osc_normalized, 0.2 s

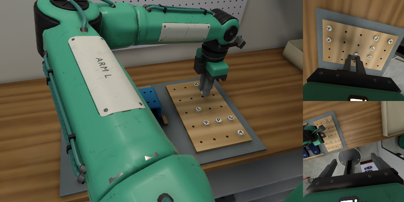R 488 -186 399, 0 0 -100, 0 -100 0, 110. L 587 43 97, 0 0 -100, -99 -12 0, 15. Camera 75 304 565, 71 -13 -69, -15 -99 3

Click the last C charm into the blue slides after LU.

[0.000, 0.003, 0.001, 0.000, 0.000, 0.000, -1.00, 0.034, 0.265, 0.072, 0.000, 0.000, 0.000, 1.00]
